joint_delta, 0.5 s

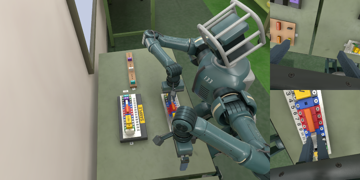R joints 101 17 -86 126 -77 89 18, 270 -11 89, 0 0 -100, 100 1 0, 10. L joints 165 69 -132 100 -61 115 -152, 337 401 279, 0 -1 -100, -1 -100 1, 110. Torso joints 259. Base. Camera 481 772 1028, -1 -68 -73, -99 9 -7

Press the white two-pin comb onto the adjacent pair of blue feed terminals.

R479498475506466485504490 L498498500498500499499500 B500500500
